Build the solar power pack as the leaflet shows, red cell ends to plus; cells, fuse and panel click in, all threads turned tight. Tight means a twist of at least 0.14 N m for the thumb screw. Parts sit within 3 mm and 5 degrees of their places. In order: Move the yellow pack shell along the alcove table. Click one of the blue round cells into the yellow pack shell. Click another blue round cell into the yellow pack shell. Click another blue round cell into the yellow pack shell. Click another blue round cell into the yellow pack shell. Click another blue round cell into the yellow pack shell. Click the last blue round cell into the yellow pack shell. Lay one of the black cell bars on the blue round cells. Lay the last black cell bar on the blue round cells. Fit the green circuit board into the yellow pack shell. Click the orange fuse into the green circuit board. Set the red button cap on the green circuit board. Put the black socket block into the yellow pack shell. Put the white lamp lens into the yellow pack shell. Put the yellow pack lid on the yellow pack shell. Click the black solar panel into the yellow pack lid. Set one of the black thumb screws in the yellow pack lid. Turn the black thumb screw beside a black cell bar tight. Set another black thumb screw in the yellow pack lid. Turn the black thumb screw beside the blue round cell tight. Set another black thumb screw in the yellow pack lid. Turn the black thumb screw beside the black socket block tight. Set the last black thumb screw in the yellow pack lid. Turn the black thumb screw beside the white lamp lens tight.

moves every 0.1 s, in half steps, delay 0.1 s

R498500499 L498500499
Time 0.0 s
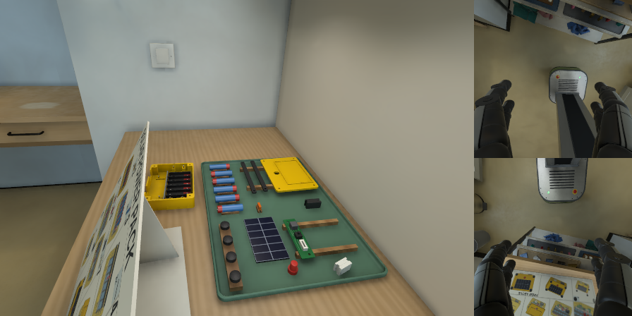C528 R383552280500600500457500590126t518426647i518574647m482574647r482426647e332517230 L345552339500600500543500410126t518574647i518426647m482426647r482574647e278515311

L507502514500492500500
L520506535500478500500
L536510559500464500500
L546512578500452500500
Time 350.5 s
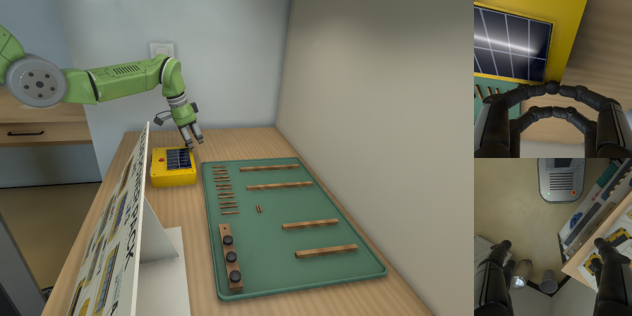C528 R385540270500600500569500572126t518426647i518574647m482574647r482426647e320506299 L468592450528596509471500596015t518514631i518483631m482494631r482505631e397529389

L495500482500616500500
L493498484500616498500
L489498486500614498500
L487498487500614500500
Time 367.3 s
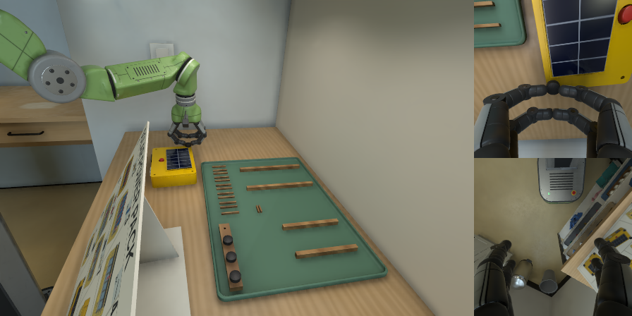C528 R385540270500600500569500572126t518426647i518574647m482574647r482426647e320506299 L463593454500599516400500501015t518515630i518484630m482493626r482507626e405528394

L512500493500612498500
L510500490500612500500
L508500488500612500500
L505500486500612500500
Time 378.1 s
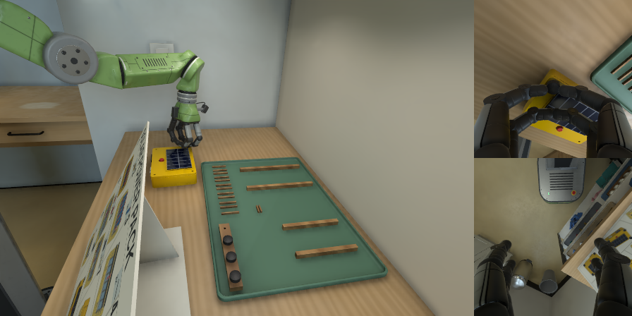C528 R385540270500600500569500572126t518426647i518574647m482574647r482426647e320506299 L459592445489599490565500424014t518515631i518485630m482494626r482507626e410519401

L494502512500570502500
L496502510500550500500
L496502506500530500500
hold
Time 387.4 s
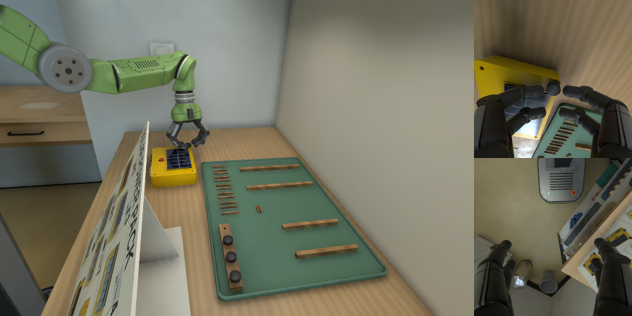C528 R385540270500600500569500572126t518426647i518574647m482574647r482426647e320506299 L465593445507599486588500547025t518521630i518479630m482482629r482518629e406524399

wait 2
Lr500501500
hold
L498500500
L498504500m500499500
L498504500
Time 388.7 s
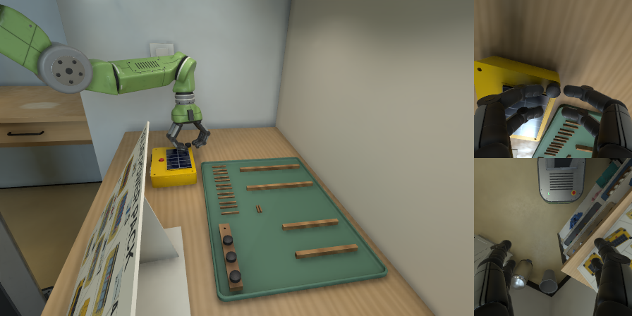C528 R385540270500600500569500572126t518426647i518574647m482574647r482426647e320506299 L465594445507599486588500547027t518522630i518479631m482478630r482521630e406524399

L500498498
hold
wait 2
Lt500495500i500505500m500505500r500495500
hold
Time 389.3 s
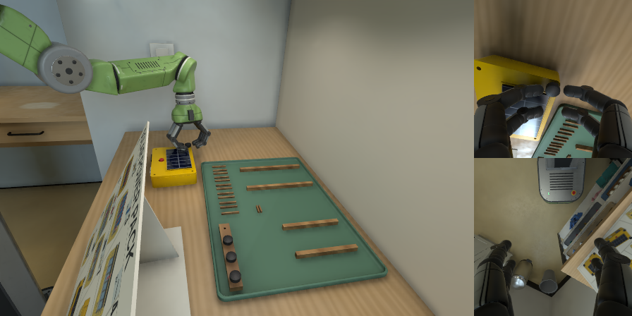C528 R385540270500600500569500572126t518426647i518574647m482574647r482426647e320506299 L465594445507599486588500547027t518522630i518479631m482478630r482521630e406524399

Lt500495500i500505500m500505500
Lt500497500i500501500m500505500r500495500
Lt500502500m500505500r500495500
Li500500499m500505500
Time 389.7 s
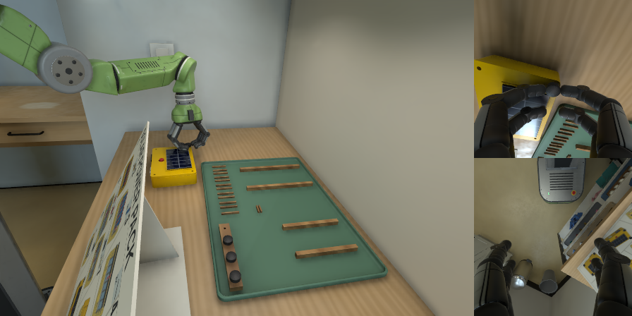C528 R385540270500600500569500572126t518426647i518574647m482574647r482426647e320506299 L465594445507599486588500547018t518517631i518482631m482484630r482516630e406524399

Lm500505500r500495500
Lm500505500r500495500
Lm500505500r500495500
Lm500505500r500495500
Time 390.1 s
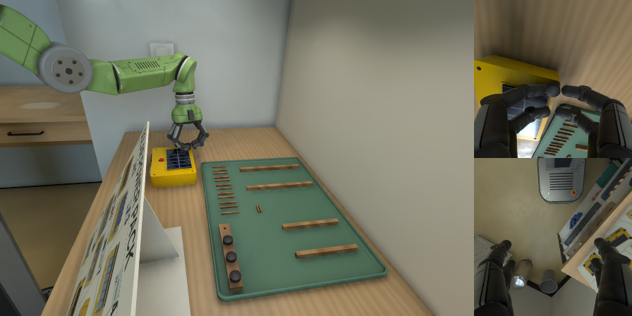C528 R385540270500600500569500572126t518426647i518574647m482574647r482426647e320506299 L465594445507599486588500547021t518519631i518482631m482490631r482510630e406524399

Lm500505500r500495500
Lt500491496i500510495m500509494r500491494
Lt500484492i500521488m500518486r500482486
Lt500481488i500527481m500524478r500476478
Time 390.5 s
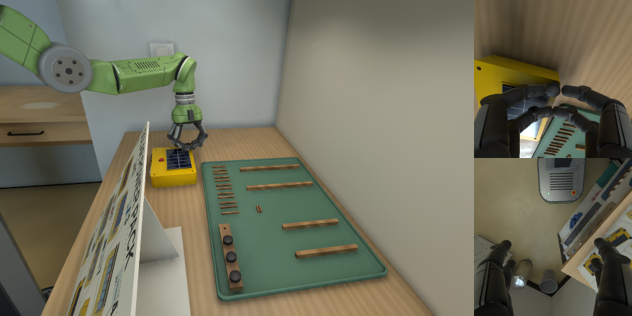C528 R385540270500600500569500572126t518426647i518574647m482574647r482426647e320506299 L465594445507599486588500547019t518517630i518483630m482494631r482506631e406524399

Lt500483489i500526482m500523480r500477480
Lt500481489i500528481m500525481r500476481
L494498498500514500500
L492498496500538500500
L488498496500556500500t500482488m500524480
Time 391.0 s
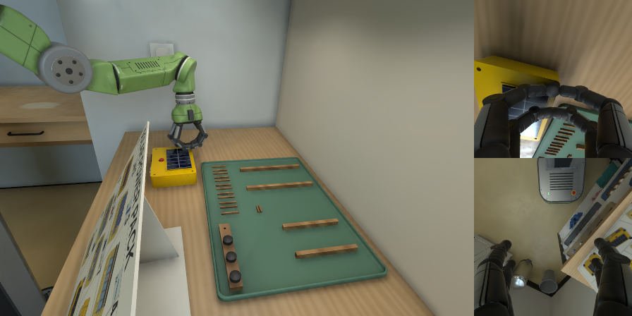C528 R385540270500600500569500572126t518426647i518574647m482574647r482426647e320506299 L465594445507599486590500543015t518515630i518484630m482495629r482505629e406524399

L488500498498564500500
L488500498500564500500
L488500500500562500500
L488500500500562500500
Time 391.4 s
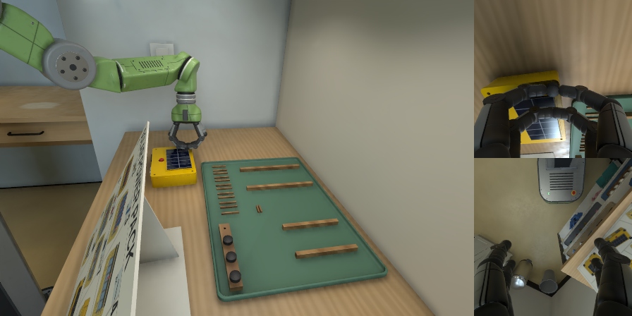C528 R385540270500600500569500572126t518426647i518574647m482574647r482426647e320506299 L463594444501599484600500507015t518515630i518484631m482495629r482505629e408522400

L488500501500562500500
L488500503500562500500
L488500503500564500500
L490500504500550500500
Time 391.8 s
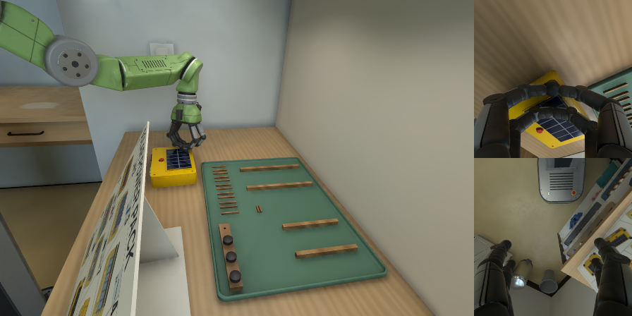C528 R385540270500600500569500572126t518426647i518574647m482574647r482426647e320506299 L461594444494599485593500463015t519515630i518484630m482495629r482505629e410520401

L492500502500524500500
hold
hold
L494500502500520500500
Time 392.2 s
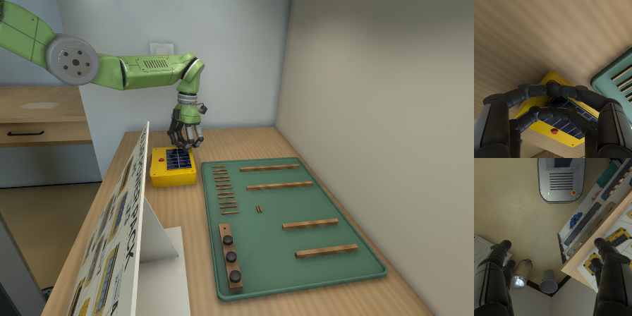C528 R386540270500600500569500572126t518426647i518574647m482574647r482426647e320506299 L460594445490599488579500438015t519515630i518484631m482495629r482505629e410520401

L492500504500538500500
L492500504500542500500
L492500504500538500500
L494500504500524500500
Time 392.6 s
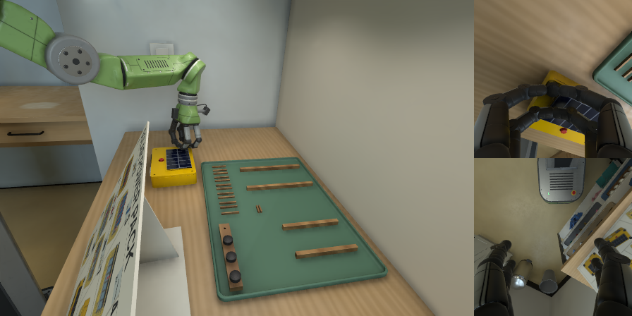C528 R385540270500600500569500572126t518426647i518574647m482574647r482426647e320506299 L459594446488599490564500423015t519515630i518484631m482495629r482505629e411519401

hold
L496498502500502498500
hold
hold
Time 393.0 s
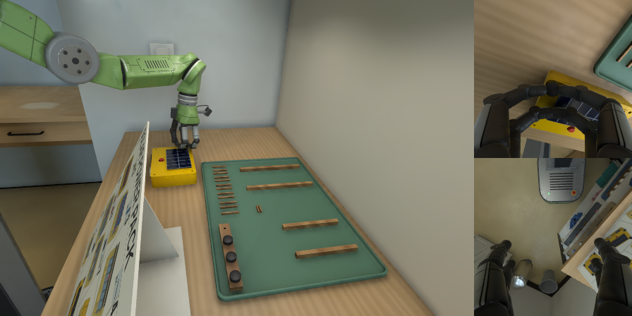C528 R385540270500600500569500572126t518426647i518574647m482574647r482426647e320506299 L459594446487599491555500417015t519515630i518484630m482495629r482505629e410519400

Lt500486491i500523486m500519486r500480486
L498498500t500495497i500509496m500508496r500492496
Lt500501500i500500501m500501500r500500501
Li500499500m500499500r500501500
Lt500502500i500498500m500499499r500502499
Lt500502500i500498500m500498499r500502499
Lt500505500i500494500m500493500r500506500
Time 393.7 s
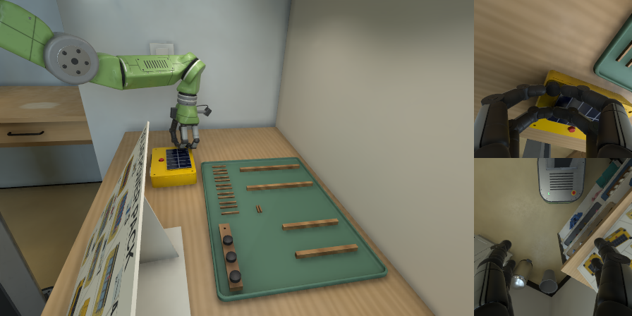C528 R385540270500600500569500572126t518426647i518574647m482574647r482426647e320506299 L459594446487599491555500417019t519517630i518482631m482493630r482508630e410519400

Lt500508500i500492500m500486501r500513501
Lt500505500i500495500
L498498500t499500500i500499499
Lt500498500i500502499m500496500
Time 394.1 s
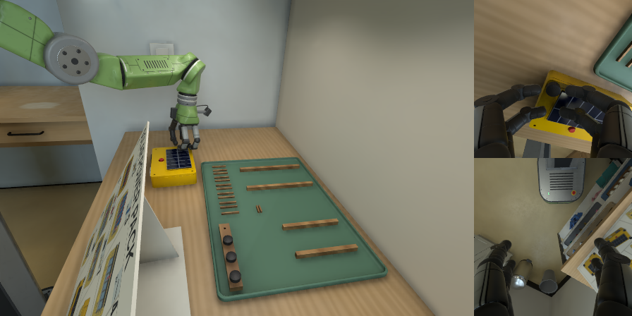C528 R385540270500600500569500572126t518426647i518574647m482574647r482426647e320506299 L459594446487599491555500417032t519524630i518476631m482481631r482519630e410519400

Lt500498500i500503500
L498498500500494500500i500502500r500501500
L502494496500460500500
L506490492500422500500
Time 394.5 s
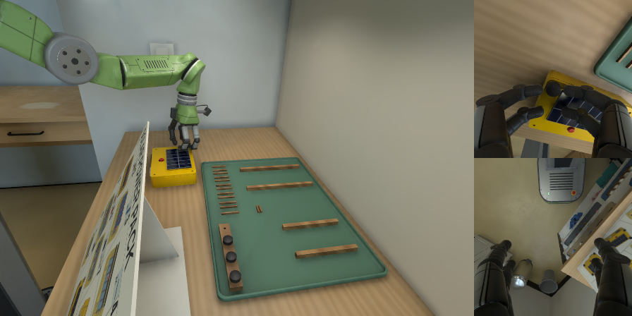C528 R385540270500600500569500572126t518426647i518574647m482574647r482426647e320506299 L459594446488599491560500420028t519522630i518478631m482479631r482521631e410519400

L510492490500404500500
L510498492500400500500
L512500495500400500500
L512498497498402500500
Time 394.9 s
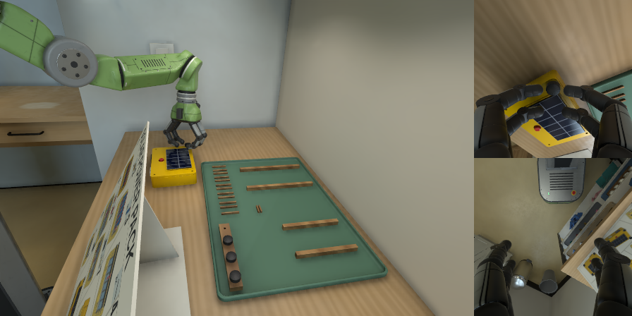C528 R385540270500600500569500572126t518426647i518574647m482574647r482426647e320506299 L461593444495599486595500468027t519522630i518478631m482479631r482522631e409521401

L510498500498412500500
L508498502500426500500
L506500500500446500500
L504500500500464498500
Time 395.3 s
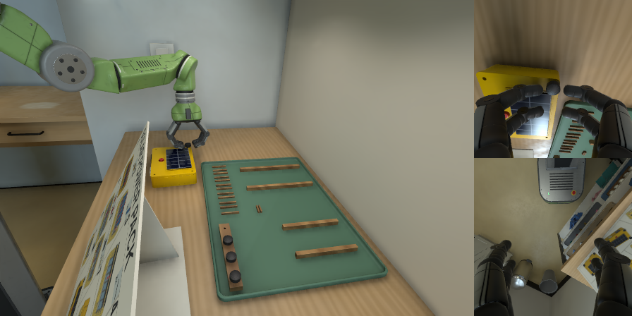C528 R385540270500600500569500572126t518426647i518574647m482574647r482426647e320506299 L465593444505599485593500535027t519522630i518478631m482479631r482522631e407523400

L500502500500480500500
L498504500
L498504500
hold
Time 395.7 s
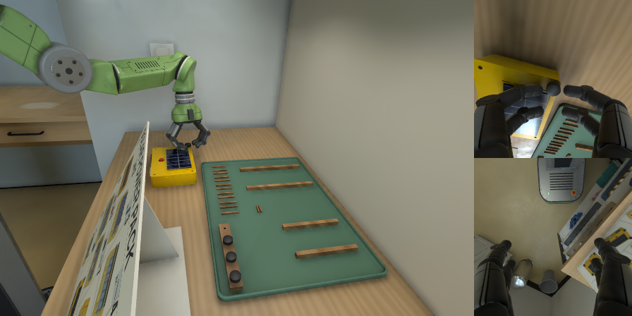C528 R385540270500600500569500572126t518426647i518574647m482574647r482426647e320506299 L465594444507599486588501547027t519522630i518478631m482479631r482522631e406524399

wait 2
Lt500495500i500505500m500505500r500495500
hold
Li500505500m500505500r500495500
Lt500497500i500505500m500505500r500495500
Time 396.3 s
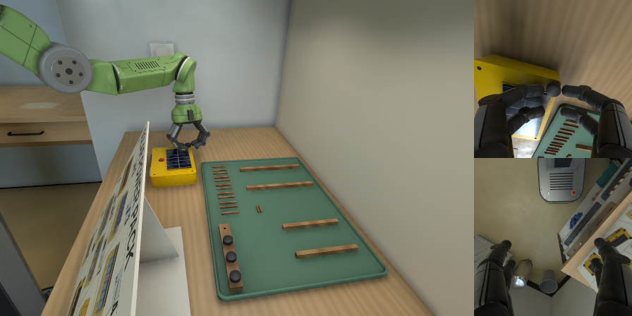C528 R385540270500600500569500572126t518426647i518574647m482574647r482426647e320506299 L465594444507599486588500547021t519518630i518481631m482482631r482518631e406524399

Lt500502500i500505500m500505500r500495500
Lt500503500i500500499m500505500r500495500
Li500499499m500505500r500495500
L500498500m500505500r500495500
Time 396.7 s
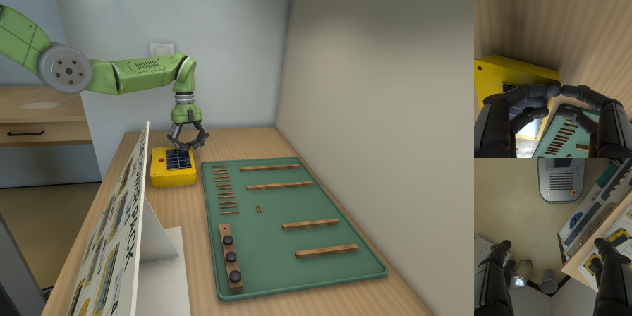C528 R385540270500600500569500572126t518426647i518574647m482574647r482426647e320506299 L465594444507599486588500547018t519518631i518484631m482487631r482514631e406524399

Lm500505500r500495500
Lm500505500r500495500
Lt500497499i500501499m500501499r500499499
Lt500490496i500512494m500510493r500490493
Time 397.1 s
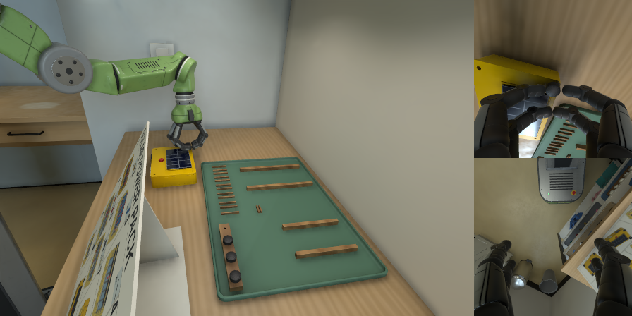C528 R385540270500600500569500572126t518426647i518574647m482574647r482426647e320506299 L465594444507599486588500547022t519520631i518482631m482493631r482507631e406524399

Lt500483491i500522487m500519485r500481485
Lt500482489i500527482m500524480r500476480
L498498500500508498500
L494498498500524498500t500481489i500528481m500524481r500476481
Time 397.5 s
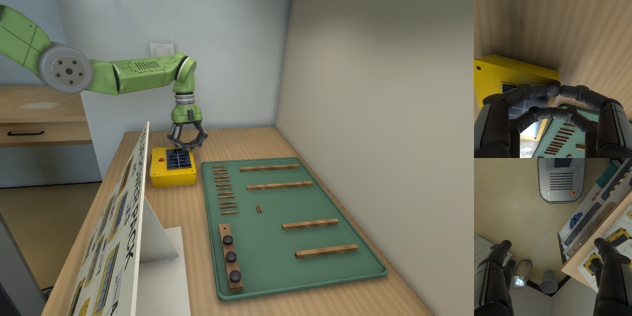C528 R385540270500600500569500572126t518426647i518574647m482574647r482426647e320506299 L465594444507599486588500547015t519515629i518484629m482495629r482505629e406524399

L492498498502534500500
L492498500502538500500
L492500500500530500500
L494500500500516500500
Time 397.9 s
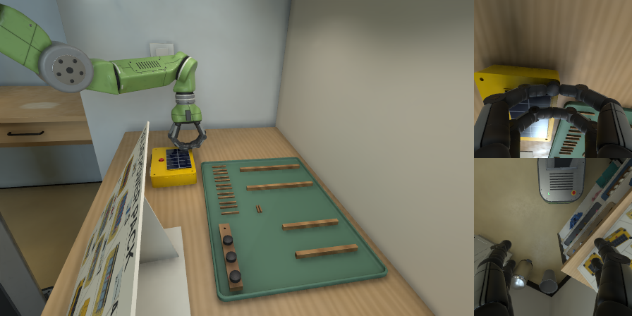C528 R385540270500600500569500572126t518426647i518574647m482574647r482426647e320506299 L464594444505599485596500527014t520515630i518484631m482495629r482505629e407523399

hold
hold
L496500500500512500500
L494500500500522500500
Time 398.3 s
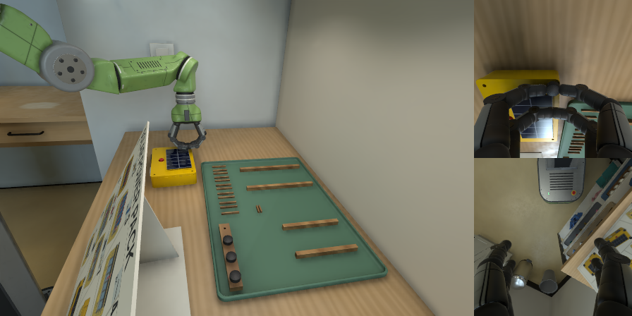C528 R385540270500600500569500572126t518426647i518574647m482574647r482426647e320506299 L464594444503599485598500521015t520515630i518484631m482495629r482505629e407523400

L494500500500526500500
L494500500500522500500
L494500500500514500500
hold
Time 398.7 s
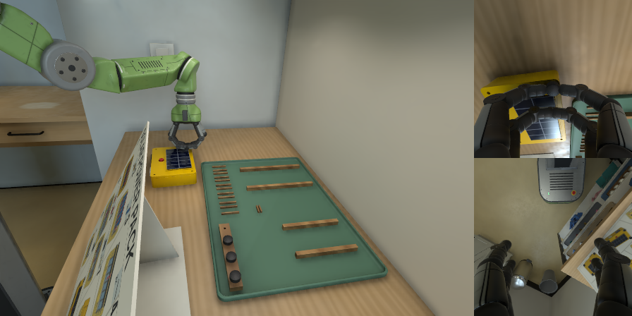C528 R385540270500600500569500572126t518426647i518574647m482574647r482426647e320506299 L463594444501599485600500506015t520515630i518484631m482495629r482505629e408523400

hold
Lt499486491i501523485m500520486r500481486
Lt499495497i500509496m500508496r500493496
Lt500501500i500500501m500500501r500500501
Lt500501500i500499500m500499500r500501500
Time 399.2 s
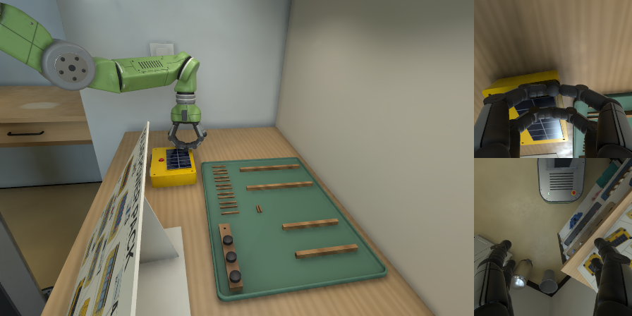C528 R385540270500600500569500572126t518426647i518574647m482574647r482426647e320506299 L463594444500599485600500504015t519515630i518484631m482495629r482505629e408522400

Lt500502500i500498500m500498499r500501499
Lt500502500i500497500m500498499r500502499
Lt500505500i500494500m500493500r500507500
Lt500509501i500492500m500486501r500514501
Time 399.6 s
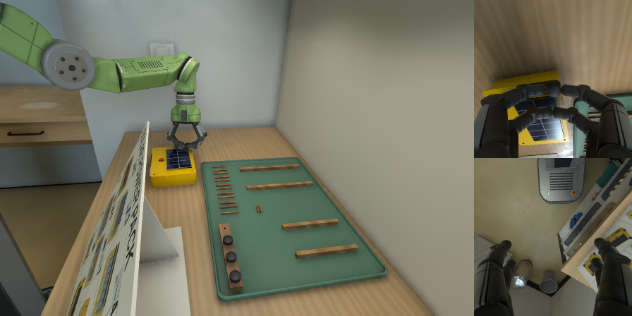C528 R385540270500600500569500572126t518426647i518574647m482574647r482426647e320506299 L463594444500599485600500503021t519518631i518481631m482492629r482508629e408522400

Lt499506500i500495499m500487501r500513501
Lt499501500i500499499
Lm500496500
Li500502500m500498500
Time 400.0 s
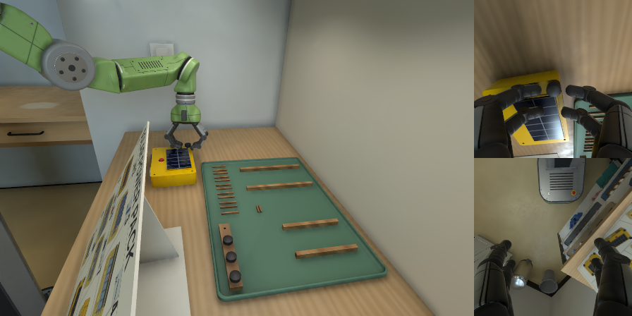C528 R385540270500600500569500572126t518426647i518574647m482574647r482426647e320506299 L463594444500599485600500503032t518524631i518476631m482479630r482521630e408523400

L498496500t500499500i500501500
L498482500r500501500
L498468500
L498464500
L498466500
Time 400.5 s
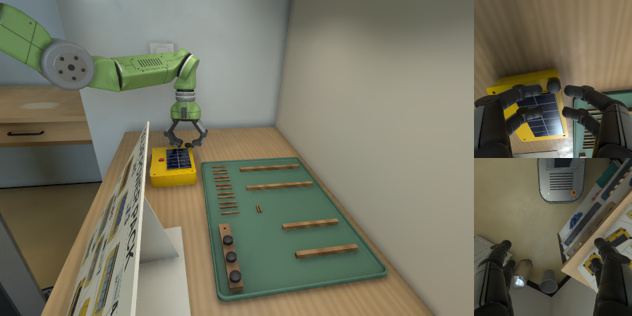C528 R385540270500600500569500572126t518426647i518574647m482574647r482426647e320506299 L463591444501599485600500503029t518523631i518477630m482478630r482522630e407522400

L498474498
L498484500
L500492500
hold
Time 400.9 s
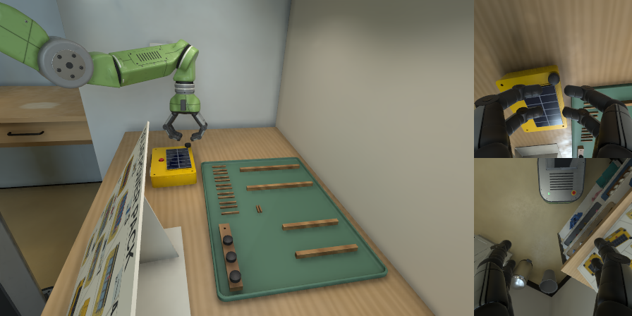C528 R385540270500600500569500572126t518426647i518574647m482574647r482426647e320506299 L463585444501599485600500503029t518523631i518477630m482478630r482523630e407521399

hold
hold
L500498498500502500500
L508500488500510500500
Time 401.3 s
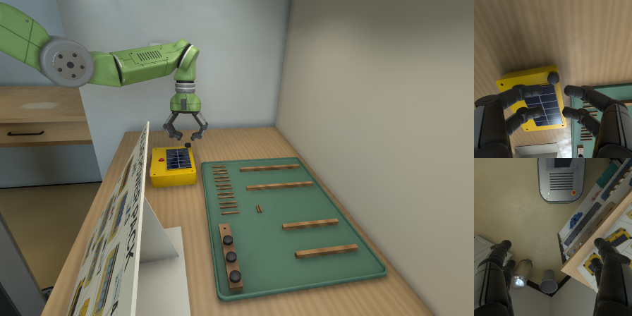C528 R385540270500600500569500572126t518426647i518574647m482574647r482426647e320506299 L463585444500599485600500503029t518523631i518477630m482478630r482523630e407521400

L527502473500522500500
L546506452500538500500
L563510427498554502500e543482486
Re500502500 L576510405498568504500e555474478
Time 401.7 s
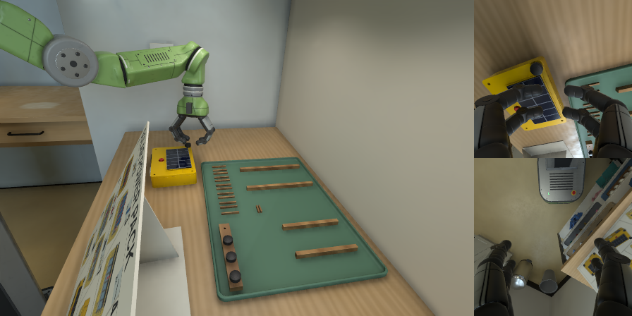C528 R385540270500600500569500572126t518426647i518574647m482574647r482426647e320506299 L469586438498599485599500487029t518523631i518477630m482478630r482523630e411520399

Re500504500 L583510381498580504500e561472467
L580510361498590502500
L570508345498596504500
L557506332496598504500
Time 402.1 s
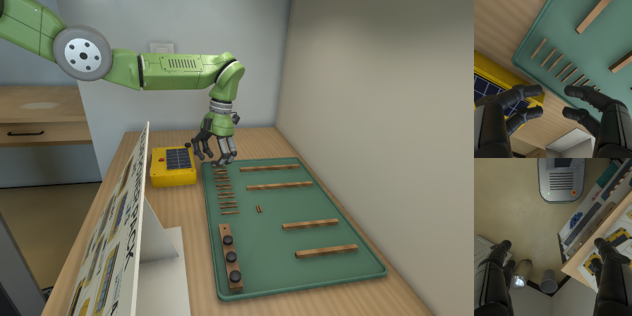C528 R386540270500600500569500572126t518426647i518574647m482574647r482426647e320506299 L485589415486598488576503436029t518523631i518477630m482478630r482523630e424515392

L541502330494594504500
R496498500 L523502335494590506500
L510500344496584506500
L498498364496574506500
